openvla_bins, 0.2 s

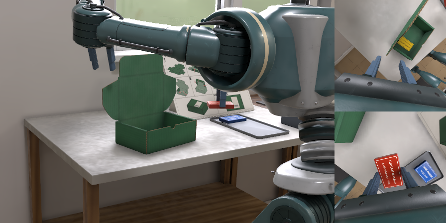R 195 -35 1675, -3 97 23, -8 -23 97, 56. L -195 -141 1413, 10 87 49, 92 11 -38, 50. Base. Camera 465, 3 -97 -23

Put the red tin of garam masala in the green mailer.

99 125 106 127 160 135 122 128 128 128 128 128 128 115 128 128 128
